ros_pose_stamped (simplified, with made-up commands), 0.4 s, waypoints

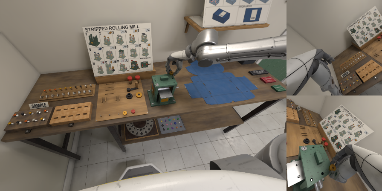R 606 -258 175, -1 -1 -100, 79 61 -1, 16, tips 16 35 134, 26 69 135, 7 66 135, -11 46 60. L 435 516 445, 0 0 -100, -100 0 0, 104, tips 9 10 133, 25 -112 135, 6 -113 135, -11 -113 131. Base. Head -9 51. Camera 129 -11 599, 61 -10 -78, -16 -99 0
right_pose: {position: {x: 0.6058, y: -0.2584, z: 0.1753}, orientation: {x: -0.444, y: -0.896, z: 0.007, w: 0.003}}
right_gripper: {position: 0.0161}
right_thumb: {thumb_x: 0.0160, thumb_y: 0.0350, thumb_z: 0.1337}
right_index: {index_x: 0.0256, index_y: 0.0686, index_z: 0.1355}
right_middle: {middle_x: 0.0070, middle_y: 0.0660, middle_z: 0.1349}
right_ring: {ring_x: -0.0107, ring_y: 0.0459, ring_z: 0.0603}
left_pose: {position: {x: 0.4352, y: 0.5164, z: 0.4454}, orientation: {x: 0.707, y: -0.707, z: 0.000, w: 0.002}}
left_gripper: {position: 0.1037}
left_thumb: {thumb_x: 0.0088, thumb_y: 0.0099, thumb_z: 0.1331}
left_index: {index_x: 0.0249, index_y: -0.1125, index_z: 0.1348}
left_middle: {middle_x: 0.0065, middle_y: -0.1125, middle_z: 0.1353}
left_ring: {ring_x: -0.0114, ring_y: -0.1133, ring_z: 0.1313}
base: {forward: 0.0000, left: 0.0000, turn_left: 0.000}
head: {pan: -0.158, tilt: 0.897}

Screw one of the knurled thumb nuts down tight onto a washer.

right_pose: {position: {x: 0.6046, y: -0.2567, z: 0.1752}, orientation: {x: -0.776, y: -0.631, z: 0.001, w: 0.002}}
right_gripper: {position: 0.0024}
right_thumb: {thumb_x: 0.0179, thumb_y: 0.0551, thumb_z: 0.1268}
right_index: {index_x: 0.0242, index_y: 0.0576, index_z: 0.1316}
right_middle: {middle_x: 0.0065, middle_y: 0.0584, middle_z: 0.1315}
right_ring: {ring_x: -0.0107, ring_y: 0.0470, ring_z: 0.0602}
left_pose: {position: {x: 0.4349, y: 0.5163, z: 0.4455}, orientation: {x: 0.707, y: -0.707, z: 0.000, w: 0.001}}
base: {forward: 0.0000, left: 0.0000, turn_left: 0.001}
head: {pan: -0.152, tilt: 0.894}
